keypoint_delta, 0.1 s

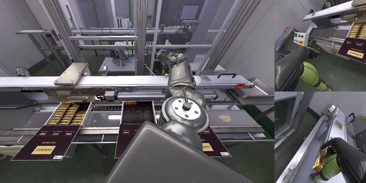R 291 493 720, 2 100 4, 100 -2 1, 55, tips 15 -1 124, 15 95 126, 6 43 74, -10 41 66, -22 39 59. L -497 266 -52, 0 100 0, 83 0 -56, 96, tips 15 12 123, 21 -106 124, 4 -106 125, -13 -107 122, -28 -104 102. Base. Head -56 45. Camera 626, 0 71 71, 100 0 0

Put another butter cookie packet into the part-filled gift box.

R500500499504500501495501501t500503500i500498500m500500500r500499500l500500500 L500500500500500500500500500 B500500500 E501500
